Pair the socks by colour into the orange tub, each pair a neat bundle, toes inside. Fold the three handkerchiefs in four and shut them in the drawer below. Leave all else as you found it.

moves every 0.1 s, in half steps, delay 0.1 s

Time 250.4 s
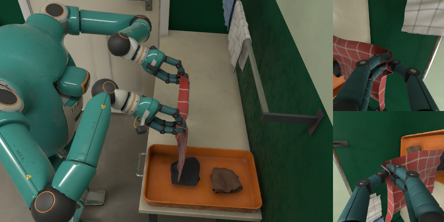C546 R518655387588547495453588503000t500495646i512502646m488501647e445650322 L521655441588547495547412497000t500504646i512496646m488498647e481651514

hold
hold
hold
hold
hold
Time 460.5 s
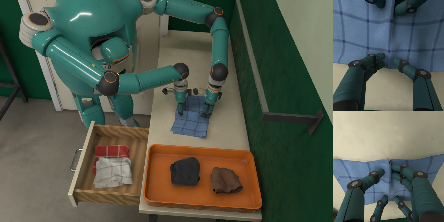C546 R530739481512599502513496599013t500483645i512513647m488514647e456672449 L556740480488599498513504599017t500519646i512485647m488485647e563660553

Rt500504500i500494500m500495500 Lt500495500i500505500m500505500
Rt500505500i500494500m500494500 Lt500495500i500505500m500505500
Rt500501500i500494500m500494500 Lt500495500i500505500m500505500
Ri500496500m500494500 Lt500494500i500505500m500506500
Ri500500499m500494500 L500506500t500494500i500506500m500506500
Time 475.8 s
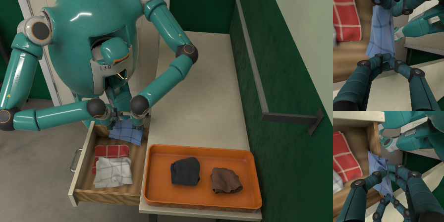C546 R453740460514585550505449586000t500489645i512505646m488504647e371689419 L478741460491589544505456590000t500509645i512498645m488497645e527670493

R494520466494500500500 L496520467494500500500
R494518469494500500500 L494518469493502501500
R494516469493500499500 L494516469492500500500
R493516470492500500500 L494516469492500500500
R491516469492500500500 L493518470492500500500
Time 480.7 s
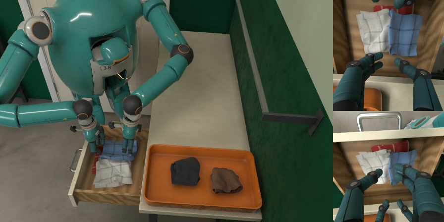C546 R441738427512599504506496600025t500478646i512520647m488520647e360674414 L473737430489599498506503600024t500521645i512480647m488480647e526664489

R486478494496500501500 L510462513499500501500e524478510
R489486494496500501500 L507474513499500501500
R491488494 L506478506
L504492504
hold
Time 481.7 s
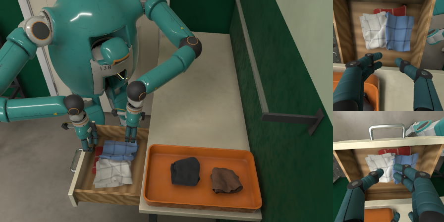C546 R433734421515599500506499600017t500483646i512517647m488517647e350666416 L476726435488599496506504600044t500531646i512470647m488470647e533659492

R453506465497500489500t500501500i500498500m500498500 L520472525t500523500i500477500m500477500
R455508466499500487500 L523474528i500485499
R456510465499500487500 L524474530
R459510465499502487500 L524474530
R460514466500502486500 L527476532
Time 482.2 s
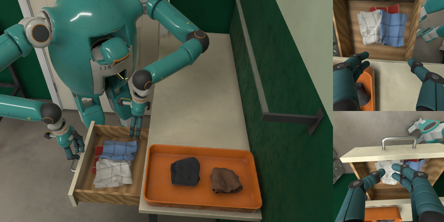C546 R422735412525597498506500600014t500484646i512515646m488515647e336654422 L481719442488599496506505600089t500554646i512448647m488448647e541655499

R462522465500500486500 L530476535
R463532463500500486500 L534476537
R465540465499500484500 L537478539e535478538
R469544466499500484500 L538480541
R477546472499500484500 L541482541
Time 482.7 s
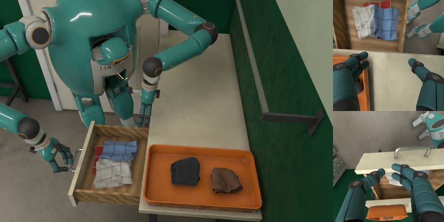C546 R412743402538592498506500600014t500484646i512515646m488515647e330650427 L491712452488599496506505600090t500554646i512447647m488448647e551650509

R489544480499500487500 L543484539
R496542487499500490500 L543488539
R503540492499500493500 L541490538
R506540494500500494500 L541492538
R507536496 L538492535
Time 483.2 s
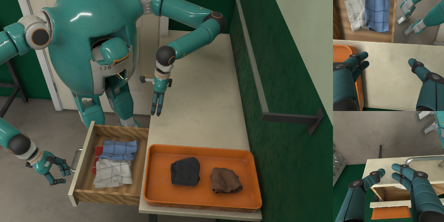C546 R410756398548588497506500600014t500484646i512515646m488515647e330660429 L503708464488599496506505600090t500554646i512447647m488448647e559647523

R507532499500502497500 L534494528
R507524499499502496500 L527498521
R504518501 L517500514
L507500507
R501502499 L503500503
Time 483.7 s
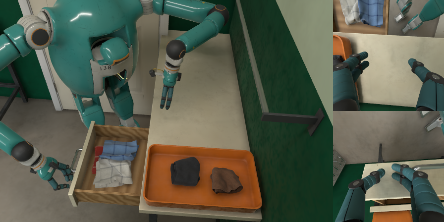C546 R412762397550587497506500600014t500484646i512515646m488515647e332666429 L509707470488599496506504600090t500554646i512447647m488448647e562646531

hold
R500500500
hold
R508502500 L500500500499500499500
R517504500
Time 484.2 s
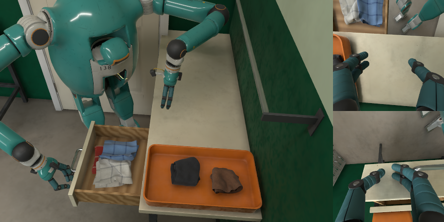C546 R413762397550587497506500600014t500484646i512515646m488515647e332666429 L510707470488599496506505600090t500554646i512447647m488448647e562646531

R518502499
R518500499
R525500497
R531500497m500501500
R534500497
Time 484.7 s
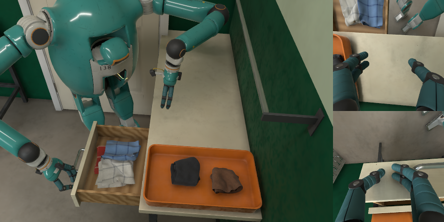C546 R419763397550587497506500600014t500484646i512515646m488515646e335669428 L510707470489599496506505600090t500554646i512447647m488448647e562646531

R540500497
R544498496
R548498494
R552498496
R554500497
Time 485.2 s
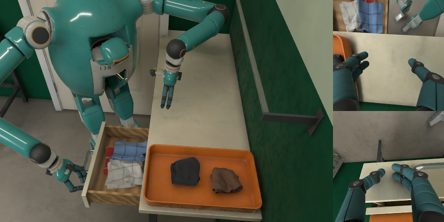C546 R430763396550587497506500600014t500484646i512515646m488515646e341675425 L510707470489599496506505600090t500554646i512447647m488448647e562646531

R555500496
R557500497
R559498497
R558498496
R558498496
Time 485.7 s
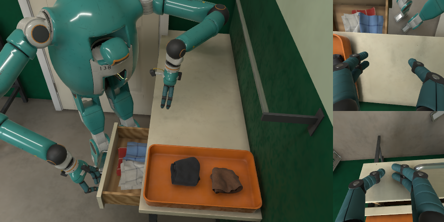C546 R444763395550587497506500600014t500484646i512515646m488515646e352682422 L510707470489599496506505600090t500554646i512447647m488448647e562646531

R558498496m500500501
R558500496
R558500496
R557500497
R557500497
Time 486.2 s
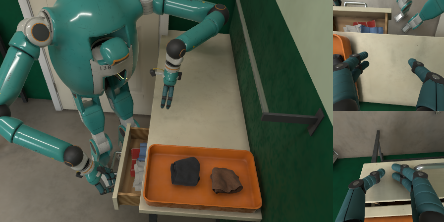C546 R459763394550587497506499600014t500484646i512515646m488515647e364687420 L510707470489599496506505600090t500554646i512447647m488448647e562646531

R554498497
R551498497
R548498497
R545500497
R542500497
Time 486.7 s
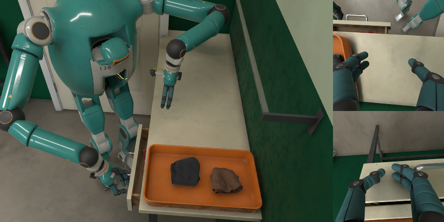C546 R472763394550587497507499600014t500484646i512515646m488515647e375690418 L510707470489599496506505600090t500554646i512447647m488448647e562646531

R537500497
R533500498m500501500
R527500499
R524500499m500500499
R521498499m500501500
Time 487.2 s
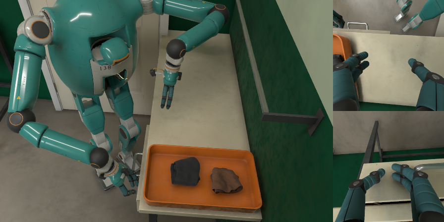C546 R481763393550587497507499600014t500484646i512515646m488515646e383691418 L510707470489599496506505600090t500554646i512447647m488448647e562646531

R518498499
R513500499
R507500499
R503500500500498500500
hold
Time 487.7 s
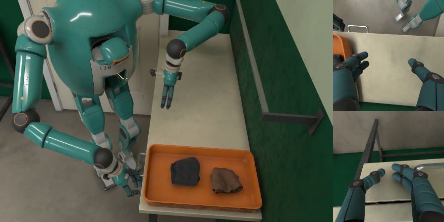C546 R483763393550587497506500600014t500484646i512515646m488515647e386691418 L510707470489599496506505600090t500554646i512447647m488448647e562646531

hold
R504500501
R508500500
R508500500
R508500500
R508500500
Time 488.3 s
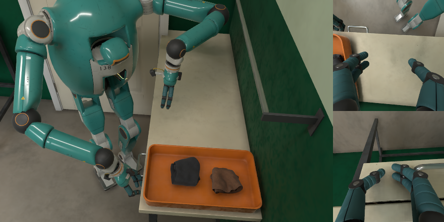C546 R484763393550587498506499600014t500484646i512515646m488515646e387691418 L510707470489599496506505600090t500554646i512447647m488448647e562646531

R510500499
Rm500500501
R510498499499502499500
hold
Rm500500501
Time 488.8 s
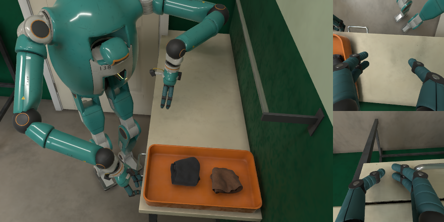C546 R484763393549587497506500600014t500484646i512515646m488515646e387691418 L509707470489599496506505600090t500554646i512447647m488448647e562646531

R507498499
R490496501
R470492501
R455492503
R453490502
R470494501
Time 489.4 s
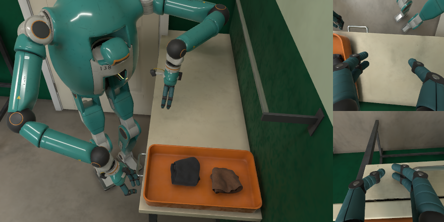C546 R477761394550587497506500600014t500484646i512515646m488515647e378689418 L510707470489599496506505600090t500554646i512447647m488448647e562646532

hold
hold
hold
R492494500500500503500t500496500i500504500m500504499 Lt500503500i500496500m500496500
R483488500t500488500i500512500m500512499 Lt500513500i500488500m500488500
